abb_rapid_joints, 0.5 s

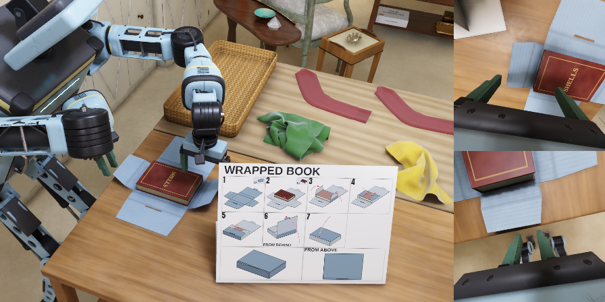R joints 135 -7 -111 132 75 -76 140, 270 23 19, 27 -1 -96, 0 -100 1, 30. L joints 125 16 -96 80 95 -86 -27, 563 58 78, -1 1 -100, -100 0 1, 110. Torso joints 357. Base. Camera 905 -794 991, -23 71 -67, 94 35 4
T_ROB_R: MoveAbsJ [134.8,-6.5,-111.1,131.6,75.1,-75.6,140.2], vmax, fine, tool0;
T_ROB_R: g_MoveTo 30.2;
T_ROB_L: MoveAbsJ [124.6,16.3,-96.4,80.0,94.9,-86.2,-26.8], vmax, fine, tool0;
T_ROB_L: g_MoveTo 109.5;
Set_torso [357.0];
Set_base [0.0,0.0,0.0];

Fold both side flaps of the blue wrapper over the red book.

T_ROB_R: MoveAbsJ [135.2,-6.1,-111.3,131.0,74.6,-75.7,139.3], vmax, fine, tool0;
T_ROB_L: MoveAbsJ [122.2,16.1,-97.1,79.9,92.8,-84.2,-26.7], vmax, fine, tool0;
Set_base [0.0,-0.2,0.0];
